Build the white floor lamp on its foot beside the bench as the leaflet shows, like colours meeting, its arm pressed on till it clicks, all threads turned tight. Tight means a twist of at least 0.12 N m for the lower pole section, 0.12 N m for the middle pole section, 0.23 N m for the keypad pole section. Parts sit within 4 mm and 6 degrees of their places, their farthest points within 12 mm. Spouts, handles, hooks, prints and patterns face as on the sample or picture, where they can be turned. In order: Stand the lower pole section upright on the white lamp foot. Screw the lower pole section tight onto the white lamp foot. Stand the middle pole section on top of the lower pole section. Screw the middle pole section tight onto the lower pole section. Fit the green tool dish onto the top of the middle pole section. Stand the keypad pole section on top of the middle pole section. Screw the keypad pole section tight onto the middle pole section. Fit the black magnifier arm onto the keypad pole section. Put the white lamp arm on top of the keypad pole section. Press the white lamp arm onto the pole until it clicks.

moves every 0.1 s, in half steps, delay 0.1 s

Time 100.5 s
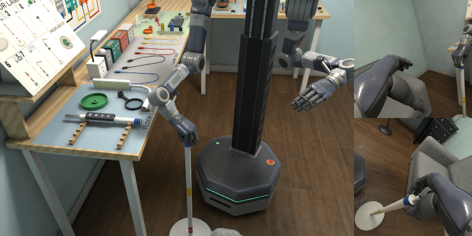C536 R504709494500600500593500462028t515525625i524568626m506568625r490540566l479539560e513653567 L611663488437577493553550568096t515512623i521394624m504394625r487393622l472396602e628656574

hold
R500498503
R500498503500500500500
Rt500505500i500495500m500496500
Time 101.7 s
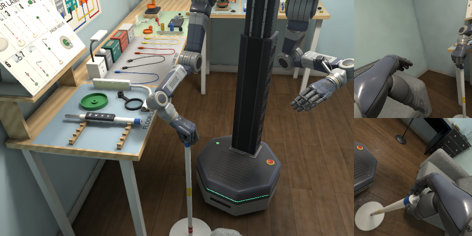C536 R504710494500600500597500477018t515530624i524562625m506564625r490540565l479539559e511650563 L611663488437577493553550568096t515512623i521394624m504394625r487393622l472396602e628656574

R502502501499578502500t502520493r500500497l501500497
R502504501499594502500m500490496
R500504503500600500500r500500497
R499504502500600500500r500500497l500500498
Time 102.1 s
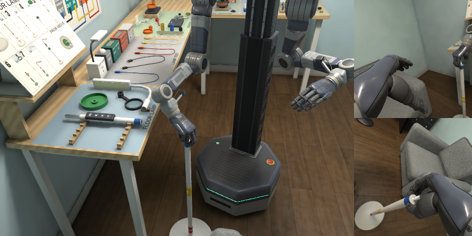C536 R504710494500600500571500430017t515531624i524562625m506564625r490540561l479539555e520658577 L611663488437577493553550568096t515512623i521394624m504394625r487393622l472396602e628656574

R499504502500598500500
R499502502500594500500e535510558
R499502502499590502500r500501498l500501499e532504540
R499502502499586502500e526502525
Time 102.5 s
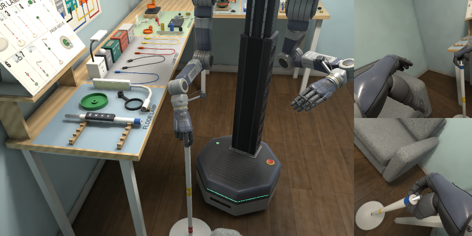C536 R504710494500600501506501400017t515531624i524562625m506564625r491540558l479539553e528662591 L611663488437577493553550568096t515512623i521394624m504394625r487393622l472396602e628656574

R497502503499584502500e525500508
R497504503500584500500r499501499l500501499
R497504503500588500500
R497504503502596501500e533490452
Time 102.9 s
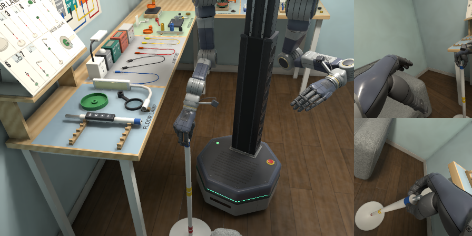C536 R504710494501600500445500417017t515531624i524562625m506564625r490541557l479540552e534662593 L612663488437577493553550568096t515512623i521394624m504394625r487393622l472396602e628656574

R497504503502600501500r500502499l500501499
R499504504502602501500
R496504505502602501500
R496504505502602501500
